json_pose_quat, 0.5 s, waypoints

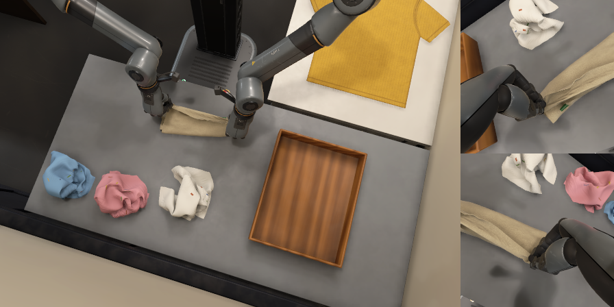R 475 30 79, -40 13 -91, 91 3 -40, 0, tips 15 41 124, 24 48 124, 6 52 126, -13 48 121. L 469 254 76, -38 -17 -91, -91 -8 40, 0, tips 15 -43 124, 24 -49 125, 6 -52 125, -13 -48 121. Base. Camera 787 349 1165, -19 -6 -98, -30 95 0
{"right": {"position": [0.475, 0.030, 0.079], "rotation": [0.192, -0.690, -0.691, 0.101], "gripper": 0.000, "thumb": [0.015, 0.041, 0.124], "index": [0.024, 0.048, 0.124], "middle": [0.006, 0.052, 0.126], "ring": [-0.013, 0.048, 0.121]}, "left": {"position": [0.469, 0.254, 0.076], "rotation": [0.196, 0.731, -0.648, -0.090], "gripper": 0.000, "thumb": [0.015, -0.043, 0.124], "index": [0.024, -0.049, 0.125], "middle": [0.006, -0.052, 0.125], "ring": [-0.013, -0.048, 0.121]}, "base": [0.000, 0.000, 0.000]}

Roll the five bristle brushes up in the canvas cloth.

{"right": {"position": [0.464, 0.030, 0.068], "rotation": [0.191, -0.690, -0.691, 0.099], "thumb": [0.020, 0.071, 0.111], "index": [0.023, 0.032, 0.116], "middle": [0.006, 0.042, 0.121], "ring": [-0.012, 0.048, 0.121]}, "left": {"position": [0.459, 0.255, 0.065], "thumb": [0.021, -0.072, 0.109], "index": [0.023, -0.032, 0.117], "middle": [0.006, -0.043, 0.121]}}
